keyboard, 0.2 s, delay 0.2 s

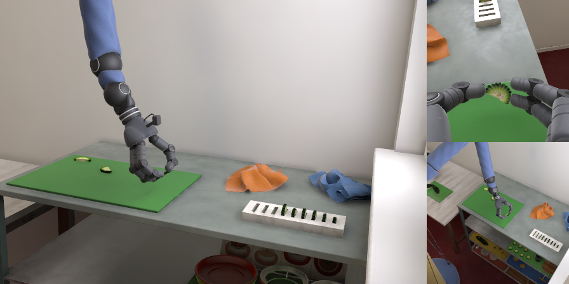R -119 438 1272, 54 82 -21, -50 10 -86, 39, tips 0 -31 158, 15 29 160, -15 32 160. Base. Camera 515, 1 26 97, 100 -5 0

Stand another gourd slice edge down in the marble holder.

> d26 r1 s9 k3 q2 l3 x3
